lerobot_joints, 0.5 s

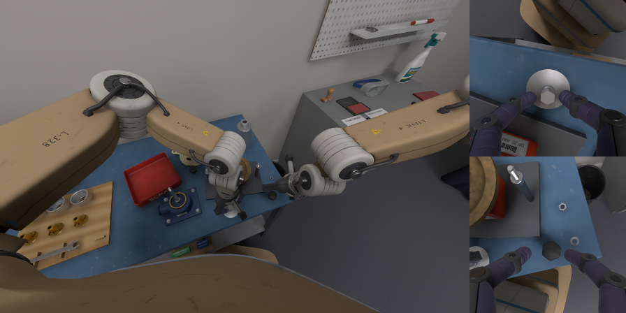R joints 98 13 -120 122 -55 -31 -88, 354 -104 91, 34 19 -92, 20 -97 -12, 39, tips 0 -28 146, 0 28 146. L joints 88 -5 -116 99 -64 -8 143, 290 48 33, 2 -2 -100, -65 76 -3, 26, tips 0 22 146, 0 -21 147. Torso joints 501. Base. Head 7 53. Camera 95 8 602, 59 7 -80, 12 -99 0
{"right_j1.pos": 98.3, "right_j2.pos": 13.4, "right_j3.pos": -120.4, "right_j4.pos": 121.9, "right_j5.pos": -55.4, "right_j6.pos": -30.6, "right_j7.pos": -88.0, "right_grip.pos": 31, "right_thumb_x.pos": 0.0, "right_thumb_y.pos": -27.9, "right_thumb_z.pos": 146.0, "right_index_x.pos": 0.0, "right_index_y.pos": 27.6, "right_index_z.pos": 146.2, "left_j1.pos": 87.9, "left_j2.pos": -4.5, "left_j3.pos": -115.7, "left_j4.pos": 98.7, "left_j5.pos": -64.3, "left_j6.pos": -8.5, "left_j7.pos": 142.8, "left_grip.pos": 21, "left_thumb_x.pos": 0.0, "left_thumb_y.pos": 21.6, "left_thumb_z.pos": 145.6, "left_index_x.pos": 0.0, "left_index_y.pos": -21.1, "left_index_z.pos": 146.6, "t1.pos": 500.9, "forward.pos": 0.0, "left.pos": 0.0, "turn_left.pos": 0.0, "pan.pos": 7.0, "tilt.pos": 53.1}

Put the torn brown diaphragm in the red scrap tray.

{"right_j1.pos": 98.3, "right_j2.pos": 13.4, "right_j3.pos": -120.4, "right_j4.pos": 121.9, "right_j5.pos": -55.4, "right_j6.pos": -30.6, "right_j7.pos": -88.0, "right_grip.pos": 31, "right_thumb_x.pos": 0.0, "right_thumb_y.pos": -27.3, "right_thumb_z.pos": 145.8, "right_index_x.pos": 0.0, "right_index_y.pos": 27.7, "right_index_z.pos": 146.1, "left_j1.pos": 95.0, "left_j2.pos": -4.1, "left_j3.pos": -114.6, "left_j4.pos": 107.0, "left_j5.pos": -64.4, "left_j6.pos": -7.8, "left_j7.pos": 121.4, "left_grip.pos": 34, "left_thumb_x.pos": 0.0, "left_thumb_y.pos": 30.3, "left_thumb_z.pos": 145.6, "left_index_x.pos": 0.0, "left_index_y.pos": -29.9, "left_index_z.pos": 146.6, "t1.pos": 500.9, "forward.pos": 0.0, "left.pos": 0.0, "turn_left.pos": 0.0, "pan.pos": 7.0, "tilt.pos": 53.1}
